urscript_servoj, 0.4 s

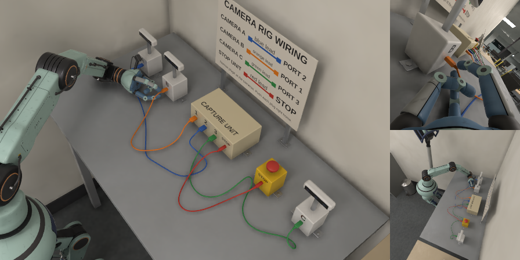R joints -36 65 63 93 -97 40, 590 163 895, 47 -88 -5, -87 -48 12, 22, tips 0 28 103, 12 6 146, -13 6 147. Torso joints 218. Base. Camera 54 -809 2010, 37 51 -77, 81 -59 0
servoj([-0.6299, 1.1382, 1.1008, 1.6307, -1.6956, 0.7026])
rq_move(216)
set_thumb([0.000, 0.028, 0.103])
set_index([0.012, 0.006, 0.146])
set_middle([-0.013, 0.006, 0.147])
set_torso([0.218])
set_base([0.000, 0.000, 0.0000])

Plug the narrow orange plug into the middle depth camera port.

servoj([-0.6543, 1.1495, 1.0739, 1.6427, -1.7164, 0.6880])
rq_move(218)
set_thumb([0.000, 0.028, 0.102])
set_index([0.011, 0.007, 0.147])
set_middle([-0.012, 0.006, 0.147])
set_base([0.000, 0.000, -0.0004])
